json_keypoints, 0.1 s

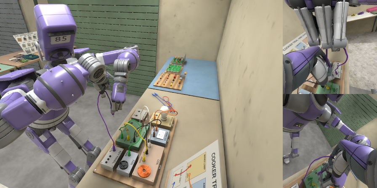R 374 -53 321, 10 17 -98, -50 86 10, 0, tips 17 40 106, 19 50 107, 6 45 63, -10 43 56. L 401 -47 235, -24 -15 -96, -53 85 0, 2, tips 18 -34 107, 19 -56 108, 7 -45 62, -10 -43 56. Base. Camera 744 -580 694, -30 81 -50, 94 35 1
{"right": {"points": [361.3, -74.1, 438.5, 378.8, -62.0, 320.0, 368.8, -44.8, 322.0], "thumb": [17.2, 40.1, 106.3], "index": [19.4, 49.8, 107.4], "middle": [6.3, 45.2, 63.0], "ring": [-9.9, 42.8, 56.2]}, "left": {"points": [429.4, -28.8, 349.7, 395.1, -37.8, 234.5, 406.6, -56.2, 234.6], "thumb": [17.6, -33.9, 106.8], "index": [18.5, -56.0, 108.2], "middle": [6.7, -45.0, 62.3], "ring": [-10.3, -43.3, 55.8]}, "base": [0.0, 0.0, 0.000]}

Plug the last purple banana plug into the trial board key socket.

{"right": {"points": [361.3, -74.1, 438.7, 378.8, -62.0, 320.1, 368.7, -44.8, 322.1], "thumb": [18.4, 49.6, 101.1], "index": [21.4, 40.8, 101.5], "middle": [6.3, 45.2, 62.9], "ring": [-9.8, 42.8, 56.2]}, "left": {"points": [429.4, -28.8, 349.7, 394.7, -37.2, 234.5, 407.0, -56.8, 234.6], "thumb": [17.7, -32.3, 106.8], "index": [18.5, -57.5, 108.2], "middle": [6.7, -45.0, 62.2]}}
